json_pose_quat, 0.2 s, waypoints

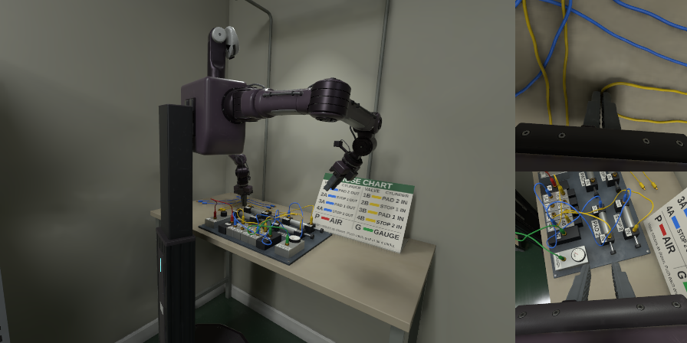R 395 -319 1125, -8 57 -82, 99 14 0, 30. L 416 366 867, 15 5 -99, 50 -87 3, 3. Base. Camera -381 -991 1339, 54 83 -16, 84 -54 4
{"right": {"position": [0.395, -0.319, 1.125], "rotation": [0.227, -0.625, -0.720, -0.199], "gripper": 0.030}, "left": {"position": [0.416, 0.366, 0.867], "rotation": [0.003, -0.963, -0.259, -0.078], "gripper": 0.003}, "base": [0.000, 0.000, 0.000]}

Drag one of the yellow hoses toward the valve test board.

{"left": {"position": [0.416, 0.366, 0.866], "rotation": [0.004, -0.963, -0.259, -0.077], "gripper": 0.000}}
